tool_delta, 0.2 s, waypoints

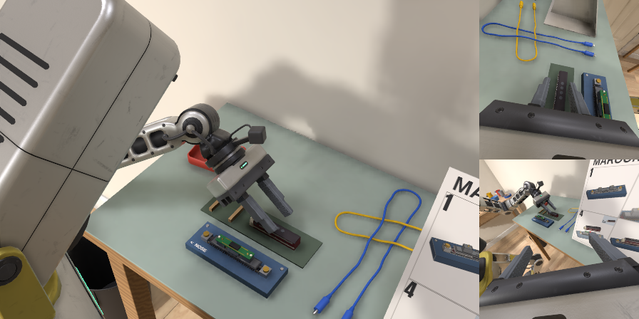R 148 560 204, -14 41 90, 99 0 15, 110. L 42 718 612, 62 61 -49, -61 0 -79, 36. Base. Camera 759, -2 69 73, 100 3 0

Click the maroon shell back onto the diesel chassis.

R500500500 L486499511499500501500 B500500500
